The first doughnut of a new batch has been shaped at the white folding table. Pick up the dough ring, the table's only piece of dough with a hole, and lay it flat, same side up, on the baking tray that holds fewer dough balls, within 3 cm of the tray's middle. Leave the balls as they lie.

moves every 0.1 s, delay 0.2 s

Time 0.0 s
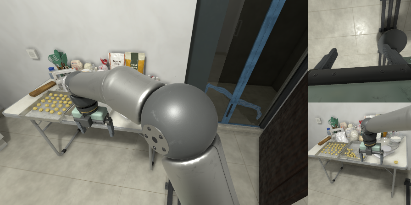C539 R446618343500600500599500486110e512537284

hold
R504504506500499500500
R510510515500498500500
R517517525500497500500
R523522532501495500500
R526526536501494500500
R526526537501495500460
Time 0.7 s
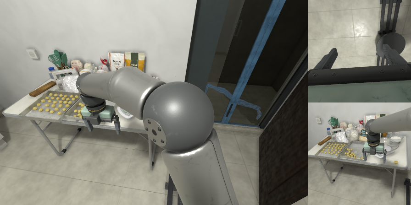C539 R453625353500600500600500491110e512539289

R526526537501495500460
R526526537500494500460
R527526538500494500486
R527527538501495500500
R526526537501495500500
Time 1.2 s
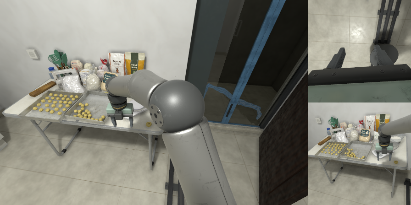C539 R468640374500600501600500502066e514547303

R526526537501494500500
R526526537501494500500
R526526537501495500500
R525528536501495500500
R525530535501495500500
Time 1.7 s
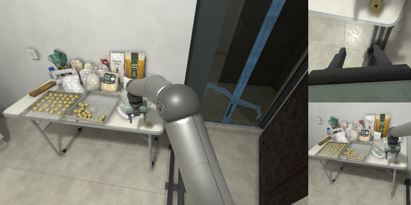C539 R483655395500600502599500513066e518560319

R523532532501494500500
R520534528501495500500
R514531520501496500500
R509525513501497500500
R504515506
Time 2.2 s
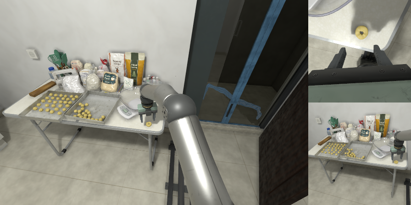C539 R494672411500600503597500522066e522577332

R501506502
hold
hold
R500501501
R497507506
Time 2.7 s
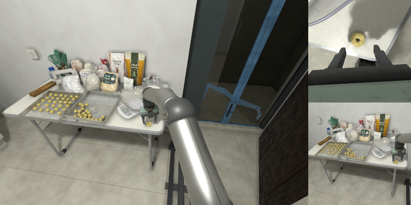C539 R495676413499600503597500524066e523580333

R495513510
R496517508
R498517504
R499514501
R500509500
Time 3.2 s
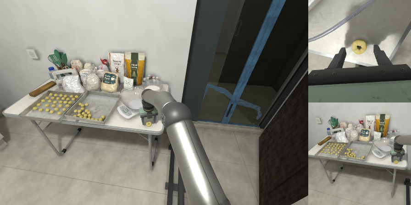C539 R493683416500600503597500523066e521588336

R500505500
R500502500
hold
hold
R500500500500499500467
hold
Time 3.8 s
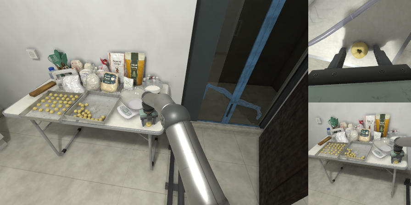C539 R493686416499600503597500523066e521589337

R500500500500500500500
hold
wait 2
R500493500
R500485500
R500477500
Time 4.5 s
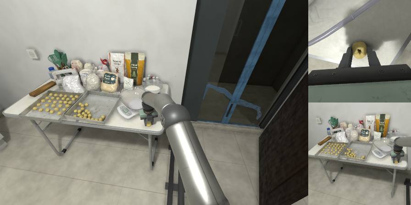C539 R493685416499600503597500524033e521589336

R500472500
R500464500
R500459500
R500458500
R500460500
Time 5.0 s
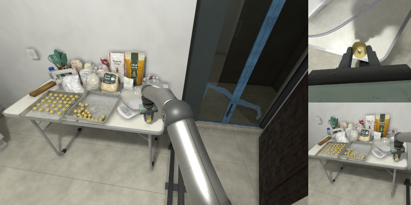C539 R493670416499600504597500524033e522580333

R500467500
R500475500
R500487500
R500496500
hold
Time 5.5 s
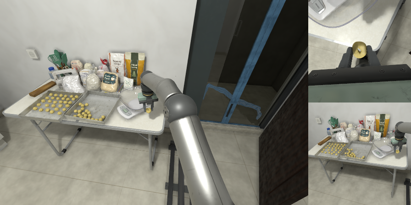C539 R493651416499600504597500524033e523574330

hold
B502500502
B507500507
B515500515
B524500523
B532499530
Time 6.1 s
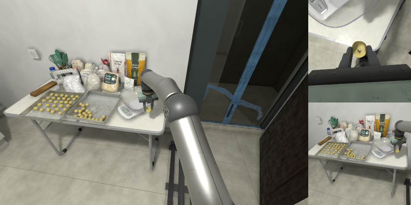C539 R493651416499600503597500524033e522574332

B539498537
R500500500 B546497543
B552495548
B557492552
B561489556
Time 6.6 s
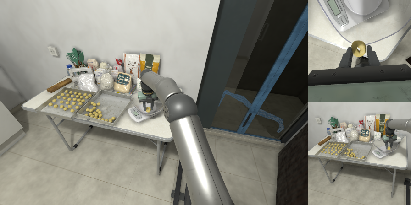C539 R493651416499600503597500524033e522574333

B563487559
B565483562
B564479562
B563477561
B561474560
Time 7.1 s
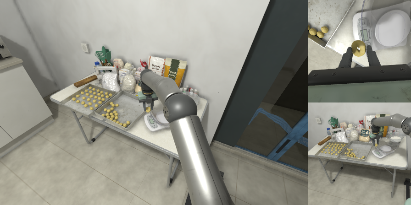C539 R493651416499600503597500524033e522574333

B557472558
B552472555
B546472550
B540473545
B534475540
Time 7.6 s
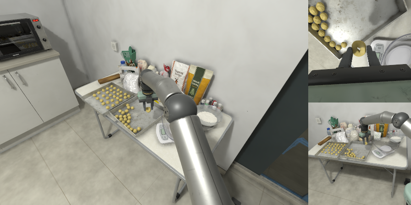C539 R493651416499600503597500524033e523574332

B528479534
B521483527
B514487519
B509492511
hold
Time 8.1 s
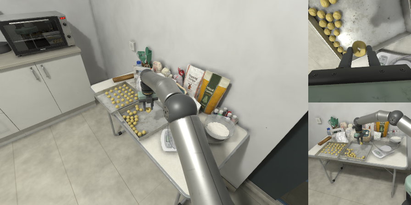C539 R493651416499600503597500524033e523574331

hold
hold
hold
hold
R500501501
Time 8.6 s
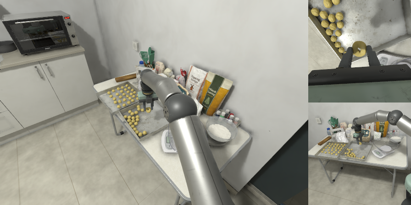C539 R493651416499600503597500524033e523574330

R499509506501500500500
R498518512502500501500
R498528519503500501500
R498533523505500501500
R497537522505500501500
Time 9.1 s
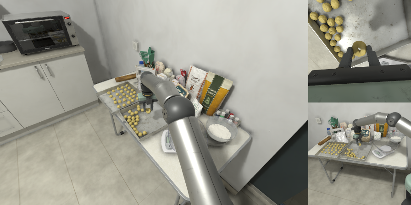C539 R493658421498600506597500524033e522582334

R497535519504500501500
R498533516504500501500
R498529513504500501500
R499523509503500501500
R499520507503500500500
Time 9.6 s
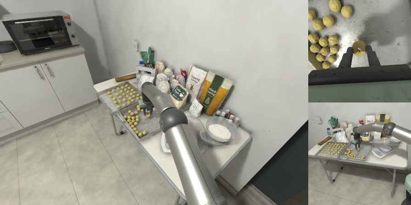C539 R491677431496599514597500524033e520599339

R500515505502500500500
R499510503
R500505501
hold
hold
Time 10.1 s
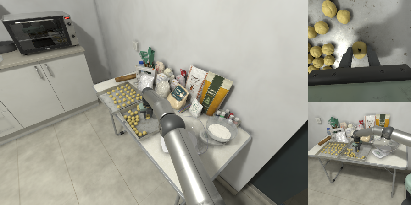C539 R491685434496599516597500524033e520605340

hold
R500500500501500500523
hold
hold
hold
R500498500
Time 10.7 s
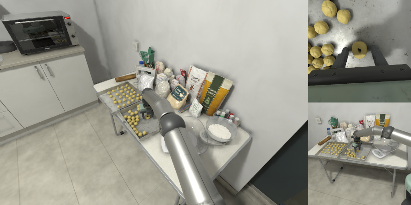C539 R491684434496598517597500524056e520604340

R500491500
R500481499
R501471495
R502464491
R502463484
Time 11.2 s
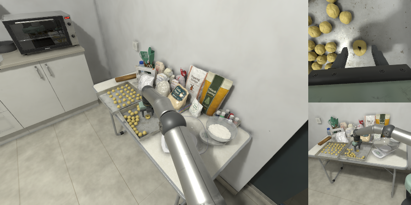C539 R491677433496598517597500524056e520597339

R502468478
R502474479499500500500
R502481485
R502490492
R501496497
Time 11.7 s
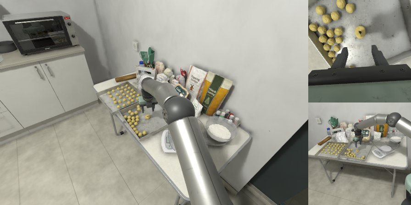C539 R492660423496598517597500524056e523576331

hold
hold
hold
hold
hold
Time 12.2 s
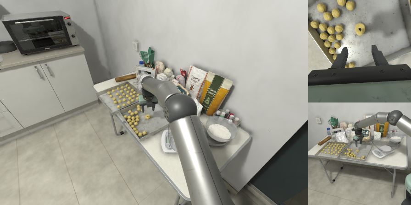C539 R492659422496599517597500524056e523575331

hold
hold
hold
hold
hold
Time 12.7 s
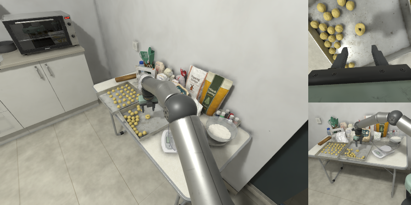C539 R492659422496599517597500524056e523575331

done
